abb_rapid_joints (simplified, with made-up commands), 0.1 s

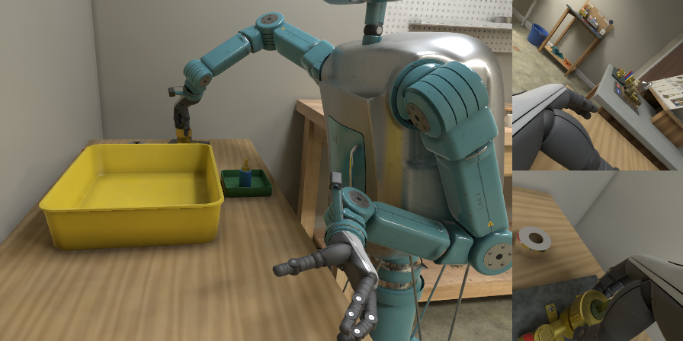R joints -25 118 16 103 67 -69 112, 515 -527 75, 0 0 -100, 32 -95 0, 45, tips 16 16 125, 21 75 125, 4 76 125. L joints -19 -1 -6 144 105 74 -21, 363 399 78, 88 46 -13, 47 -87 17, 96, tips 15 12 123, 21 -106 124, 4 -106 125. Torso joints 169. Base. Camera 522 797 390, -19 -93 -33, -98 18 4
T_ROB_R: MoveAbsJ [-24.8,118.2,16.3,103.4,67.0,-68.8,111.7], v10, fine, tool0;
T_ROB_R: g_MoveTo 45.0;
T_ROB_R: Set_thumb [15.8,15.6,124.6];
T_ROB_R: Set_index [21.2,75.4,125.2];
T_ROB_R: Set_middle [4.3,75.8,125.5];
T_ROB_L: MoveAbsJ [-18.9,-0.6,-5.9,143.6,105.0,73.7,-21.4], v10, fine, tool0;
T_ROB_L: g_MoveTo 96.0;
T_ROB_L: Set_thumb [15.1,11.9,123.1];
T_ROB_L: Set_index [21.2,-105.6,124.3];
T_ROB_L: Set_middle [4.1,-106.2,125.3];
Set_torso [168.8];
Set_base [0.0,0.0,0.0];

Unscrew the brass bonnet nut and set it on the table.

T_ROB_R: MoveAbsJ [-9.4,105.8,6.9,108.1,58.6,-58.3,84.2], v800, fine, tool0;
T_ROB_R: g_MoveTo 30.5;
T_ROB_R: Set_thumb [16.5,43.0,118.4];
T_ROB_R: Set_index [20.4,58.2,121.5];
T_ROB_R: Set_middle [4.8,64.7,122.6];
T_ROB_L: MoveAbsJ [-19.0,-0.6,-5.9,143.6,105.1,73.7,-21.3], v10, fine, tool0;
Set_base [-0.1,0.1,0.0];
